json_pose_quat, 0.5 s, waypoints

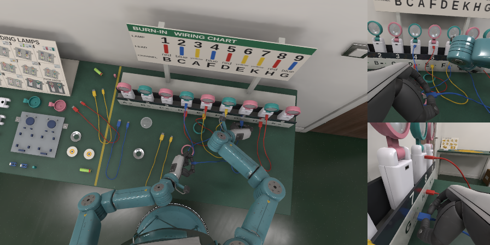R 558 -413 33, 58 -22 -78, -35 -94 0, 5, tips 19 32 107, 19 59 108, 6 45 63. L 402 -164 105, 4 -70 -72, -100 -5 -2, 1, tips 18 -34 106, 18 -57 108, 7 -44 66. Base. Camera 274 -97 1357, 24 -4 -97, -13 -99 1
{"right": {"position": [0.558, -0.413, 0.033], "rotation": [0.059, 0.930, -0.165, 0.324], "gripper": 0.005, "thumb": [0.019, 0.032, 0.107], "index": [0.019, 0.059, 0.108], "middle": [0.006, 0.045, 0.063]}, "left": {"position": [0.402, -0.164, 0.105], "rotation": [0.254, 0.668, -0.642, 0.277], "gripper": 0.001, "thumb": [0.018, -0.034, 0.106], "index": [0.018, -0.057, 0.108], "middle": [0.007, -0.044, 0.066]}, "base": [0.000, 0.000, 0.000]}

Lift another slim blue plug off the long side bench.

{"right": {"position": [0.562, -0.414, 0.033], "gripper": 0.000, "thumb": [0.020, 0.050, 0.098], "index": [0.022, 0.043, 0.098]}, "left": {"gripper": 0.000, "thumb": [0.018, -0.037, 0.105], "index": [0.019, -0.055, 0.106]}}
